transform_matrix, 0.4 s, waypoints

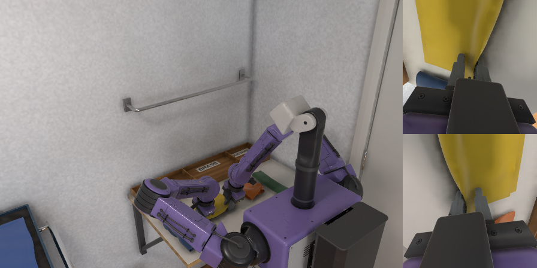R 497 -82 21, 31 0 -95, 95 1 31, 20. L 496 78 21, 31 0 -95, -95 -1 -31, 20. Base. Camera -462 694 1001, 74 -49 -45, -57 -82 -3
right matrix: -0.011 0.951 0.308 0.497 1.000 0.010 0.004 -0.082 0.001 0.308 -0.951 0.021; gripper: 0.020
left matrix: 0.011 -0.950 0.311 0.496 -1.000 -0.010 0.005 0.078 -0.001 -0.311 -0.951 0.021; gripper: 0.020
base: 0.000 0.000 0.000

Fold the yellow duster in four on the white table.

right matrix: -0.011 0.974 0.226 0.453 1.000 0.010 0.007 -0.082 0.004 0.226 -0.974 0.029
left matrix: 0.011 -0.975 0.223 0.451 -1.000 -0.010 0.006 0.078 -0.003 -0.223 -0.975 0.030
